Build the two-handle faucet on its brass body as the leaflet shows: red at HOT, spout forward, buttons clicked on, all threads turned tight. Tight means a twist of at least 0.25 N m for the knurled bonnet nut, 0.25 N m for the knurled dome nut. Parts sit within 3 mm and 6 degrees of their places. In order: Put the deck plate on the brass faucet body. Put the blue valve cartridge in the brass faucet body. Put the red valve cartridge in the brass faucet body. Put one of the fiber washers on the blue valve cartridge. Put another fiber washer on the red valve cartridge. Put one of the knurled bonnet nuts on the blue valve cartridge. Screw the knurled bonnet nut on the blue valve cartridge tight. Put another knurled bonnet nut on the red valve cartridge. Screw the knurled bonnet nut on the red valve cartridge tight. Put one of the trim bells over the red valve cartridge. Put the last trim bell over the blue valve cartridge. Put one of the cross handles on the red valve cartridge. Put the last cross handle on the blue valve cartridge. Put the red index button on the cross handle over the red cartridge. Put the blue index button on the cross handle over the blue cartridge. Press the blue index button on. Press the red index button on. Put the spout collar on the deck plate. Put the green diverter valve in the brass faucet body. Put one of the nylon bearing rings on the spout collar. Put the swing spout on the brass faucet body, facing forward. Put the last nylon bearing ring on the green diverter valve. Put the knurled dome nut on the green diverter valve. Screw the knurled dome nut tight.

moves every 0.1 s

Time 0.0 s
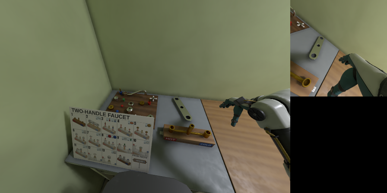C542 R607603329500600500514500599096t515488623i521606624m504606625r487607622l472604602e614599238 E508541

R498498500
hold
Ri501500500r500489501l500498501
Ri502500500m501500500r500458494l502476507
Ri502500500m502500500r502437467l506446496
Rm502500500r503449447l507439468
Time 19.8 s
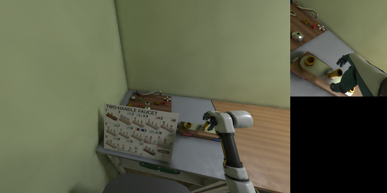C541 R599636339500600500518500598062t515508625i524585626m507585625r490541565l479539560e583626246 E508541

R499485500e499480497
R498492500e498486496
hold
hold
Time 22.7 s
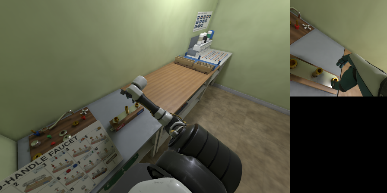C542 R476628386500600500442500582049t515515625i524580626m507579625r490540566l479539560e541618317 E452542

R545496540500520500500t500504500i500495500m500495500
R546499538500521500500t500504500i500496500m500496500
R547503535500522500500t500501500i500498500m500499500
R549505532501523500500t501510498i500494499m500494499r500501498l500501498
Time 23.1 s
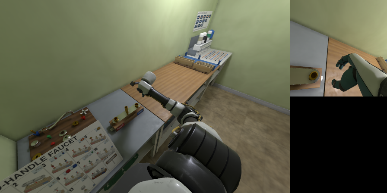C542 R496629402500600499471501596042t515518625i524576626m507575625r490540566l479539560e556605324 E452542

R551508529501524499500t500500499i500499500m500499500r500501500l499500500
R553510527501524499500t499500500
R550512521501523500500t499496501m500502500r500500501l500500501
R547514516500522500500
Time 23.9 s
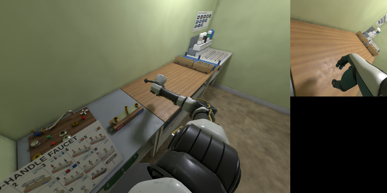C542 R527639416500600500519500598041t515519625i524574626m507574625r490541566l479539560e569594324 E452542

hold
hold
B500500501
B500499509
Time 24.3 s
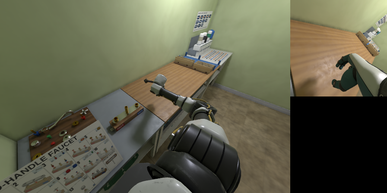C542 R527639416500600500519500598041t515519625i524574626m507574625r490541566l479539560e569595324 E452542

B500497523
B500495538
B501493551
B501492561
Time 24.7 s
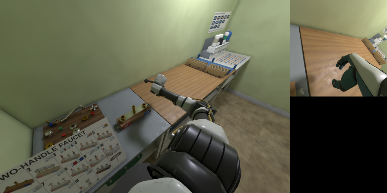C542 R527639416500600501519499598041t515519625i524574626m507574625r490541566l479539560e570595322 E452542

B501491567
B501491568
B501492565
R499498498 B500493558
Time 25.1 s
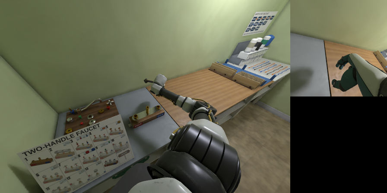C542 R527640416500600500519500598041t515519625i524574626m507574625r490541566l479539560e570595321 E452542

B500494547
B500496532
B500498517
hold
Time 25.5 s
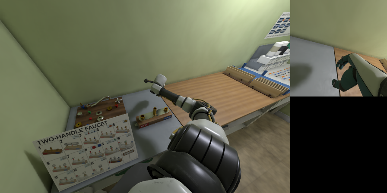C542 R527640415500600500519500598041t515519625i524574626m507574625r490541566l479539560e569595323 E452542

B500500501
B500500502
B500499504
B500499506
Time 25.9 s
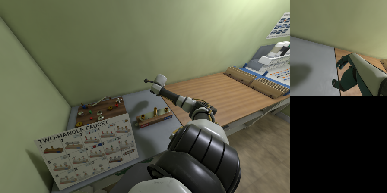C542 R527639416500600500519500598041t515519625i524574626m507574625r490541566l479539560e569595324 E452542

B500499508
B500499509
B500498510
B500498511
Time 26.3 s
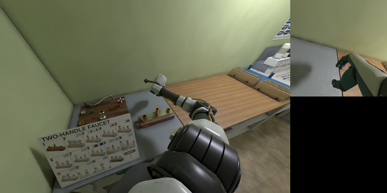C542 R527639416500600500519500598041t515519625i524574626m507574625r490541566l479539560e569595323 E452542

B500499512
B500499514
B500498515
B500498515
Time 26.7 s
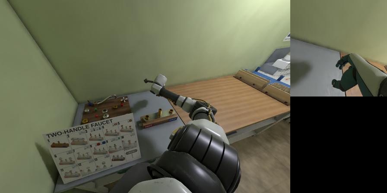C542 R527639416500600500519500598041t515519625i524574626m507574625r490541566l479539560e569595323 E452542

B500498516
B500498516
B500497517
B501497517
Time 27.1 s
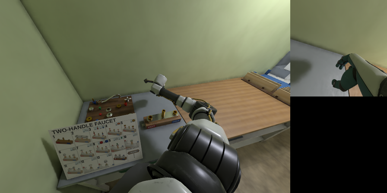C542 R527639416500600500519500598041t515519625i524574626m507574625r490541566l479539560e569595323 E452542

B501498517
B500498518
B500498518
B500498517
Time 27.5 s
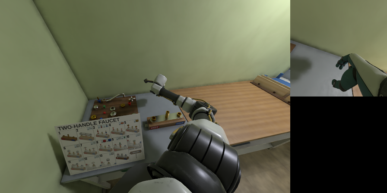C542 R527639416500600500519500598041t515519625i524574626m507574625r490541566l479539560e569595323 E452542

B500498516
B500498516
B500498515
B500498515
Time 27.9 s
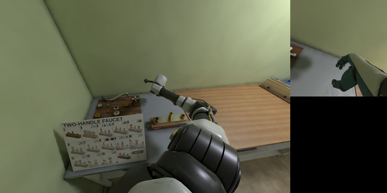C542 R527640416500600500519500598041t515519625i524574626m507574625r490541566l479539560e569595323 E452542

B500498514
B500498514
B500498512
B500499510
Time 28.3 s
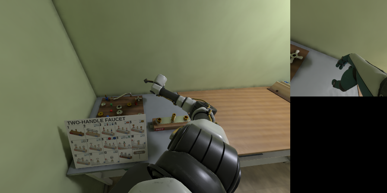C542 R527640416500600500519500598041t515519625i524574626m507574625r490541566l479539560e569595323 E452542

B500499509
B500499508
B500499507
B500499506
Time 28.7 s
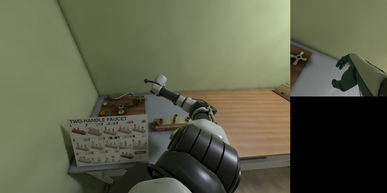C542 R527640416500600500519500598041t515519625i524574626m507574625r490541566l479539560e569595324 E452542

B500499504
B500500502
hold
hold
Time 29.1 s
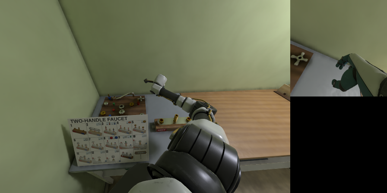C542 R527640416500600500519500598041t515519625i524574626m507574625r490541566l479539560e569595324 E452542

hold
hold
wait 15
B500500501
B499500509
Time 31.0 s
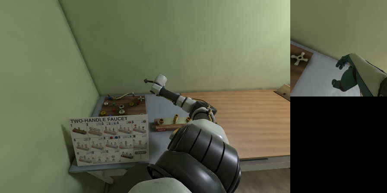C542 R527640416500600500519500598041t515519625i524574626m507574625r490541566l479539560e569595324 E452542

B498499523
B497498539
B496498553
B495498562
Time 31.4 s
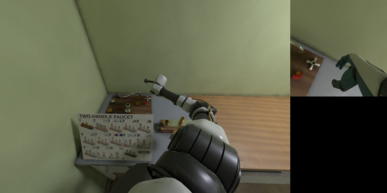C542 R527640416500600500519500598041t515519625i524574626m507574625r490541566l479539560e569595324 E452542

B495497566
B495497566
B495497561
B496498552
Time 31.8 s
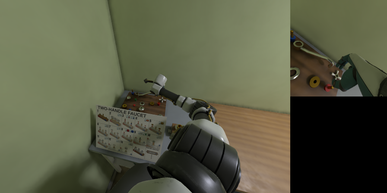C542 R527640416500600500519500598041t515519625i524574626m507574625r490541566l479539560e567595325 E452542

B497499540
B498499524
B499499511
B500497513
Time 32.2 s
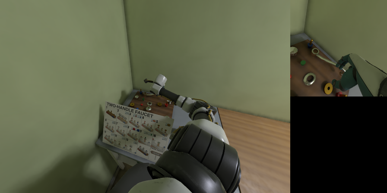C542 R527639416500600500519500598041t515519625i524574626m507574625r490541566l479539560e569595324 E452542

B500492527
B499487543
B499484556
B499482564
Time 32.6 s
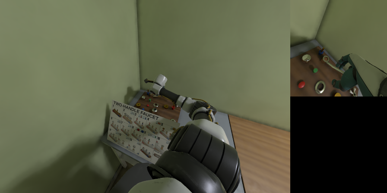C542 R527639416500600501519500598041t515519625i524574626m507574625r490541566l479539560e569595325 E452542

B499482564
B499483561
B500485553
B500489540
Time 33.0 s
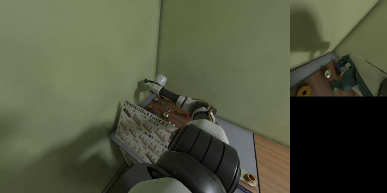C542 R526640416500600500519500598041t515519625i524574626m507574625r490541566l479539560e568595323 E452542

B499494523
hold
hold
hold
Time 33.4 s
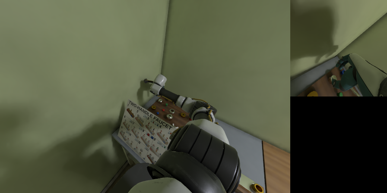C542 R526639415500600500519500598041t515519625i524574626m507574625r490541566l479539560e569595323 E452542

hold
hold
hold
hold
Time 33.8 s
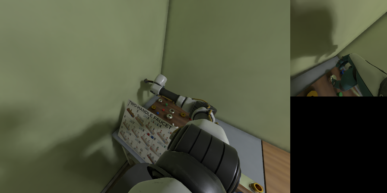C542 R527640416500600500519500598041t515519625i524574626m507574625r490541566l479539560e569595324 E452542

hold
R506495507500499500500
R515494518500497500500
R527499529500494500500
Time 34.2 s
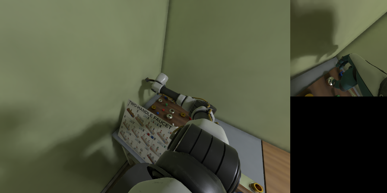C542 R530639420500600500517500599041t515519625i524574626m507574625r490541566l479539560e568594325 E452542

R537506534500492500500
R544513527500490500500
R543519513501489500500
R532518501501492499500
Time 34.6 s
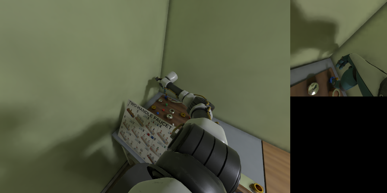C542 R547645431500600499502501600041t515519625i524574626m507574625r490541566l479539560e567591327 E452542

R517515494501495499500
R506508494
hold
hold
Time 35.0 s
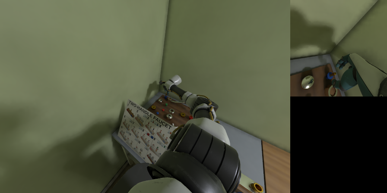C542 R552650430500600500498500600041t515519625i524574626m507574625r490541566l479539560e569590326 E452542

hold
hold
hold
R500508498
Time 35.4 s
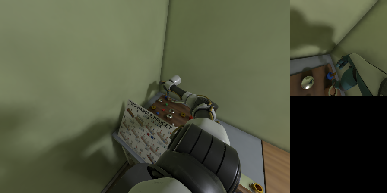C542 R552650430501600500498500600041t515519625i524574626m507574625r490541566l479539560e569590326 E452542

R500518498500500501500
R499523498
R499522499
R499519498
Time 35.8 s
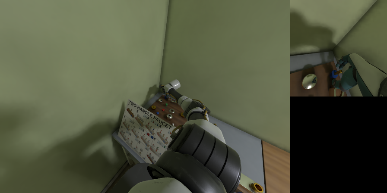C542 R552661430499600500498500600041t515519625i524574626m507574625r490541566l479539560e563597326 E452542

R499513498
R499505498
hold
hold
Rt500507500i500493500m500494500
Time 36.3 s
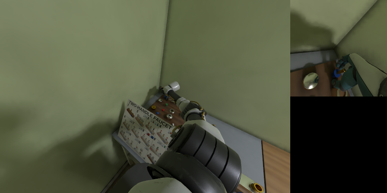C542 R552663430499600500498500600041t515519625i524574626m507574625r490541566l479539560e560600326 E452542

Rt500513500i500488500m500488500
Rt500503500i500498500m500499500
Rt501508498i499496499m500497499r500500498l500500498
Rt500501499i500497499r499500500l500500499
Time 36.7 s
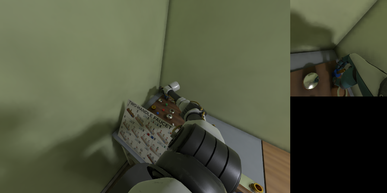C542 R552663430499600500498500600027t515527624i524568626m507569625r490541566l479539559e560600326 E452542

Rt501506499i500494499m500495499r500500499
R499496498t501508499i500494499m500494499r500500497l500500497
R498490498t501509498l501500497
R497482497m499497499r500500497
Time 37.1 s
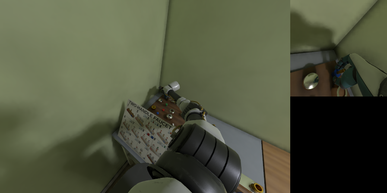C542 R552662430500600500498500600021t515529624i524565625m507565625r490540563l479539557e561599326 E452542

R489473494500501500500t501507498i499497499r500500497l501501498
R479467491t500505499m500498500l500501498
R469465488500502500500r500500497l500500498
R464466486500502500500t500506498i499496499m500497499r500501498l500501498
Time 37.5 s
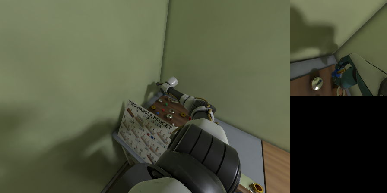C542 R543650427500600500500500600022t515528624i524565625m506566625r490540560l479540554e568593325 E452542

R463470486500502500500t501508498r500501498
R467476487m500496498r500501498l500501498
R474484490499501500500
R483492493499501500500r499501498l500501499
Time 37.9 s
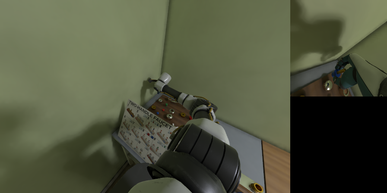C542 R530640422500600500502500600021t515529624i523565625m506565625r490541558l479541552e568593326 E452542

R491497497t501507499m500497500
Rt500505499i500497500m500498500r499501500
Rl500499501
Rr500500501
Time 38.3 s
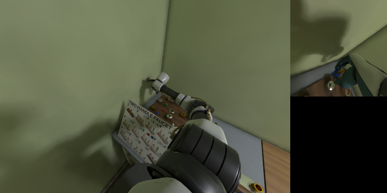C542 R527640422500600500503500600022t515528624i524565626m507566626r490542557l478542552e566595325 E452542

R500498498
hold
B499501496
B497505484
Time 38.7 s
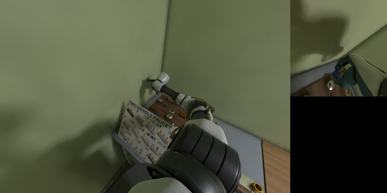C542 R528640421500600500503500600022t515528624i524565626m507566626r490542558l478541552e567594325 E452542

B493510467
B490515452
B488519442
B486521435
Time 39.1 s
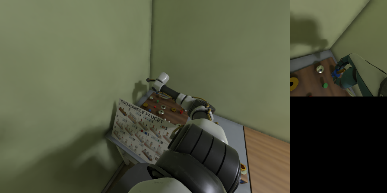C543 R527640421500600499503501600022t515528624i524565626m507566626r490542558l478541552e567594324 E452542

B486521434
B487520439
B490516449
R498501501500500500500 B493512461
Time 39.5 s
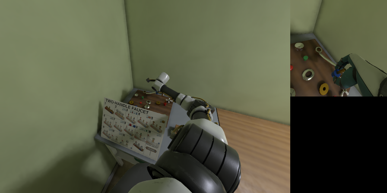C542 R527639422500600500503500600022t515528624i524565626m507566626r490542558l478541552e566594327 E452542

R498501502 B496507478
B498502491
B499498491
B498497481
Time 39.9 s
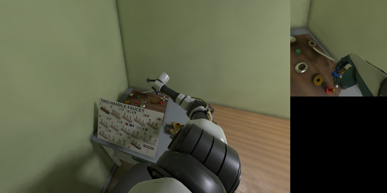C542 R528640422499600500503500600022t515528624i524565626m507566626r490542558l478541552e567595326 E452542

B496496469
B494495458
B493494449
B493494441
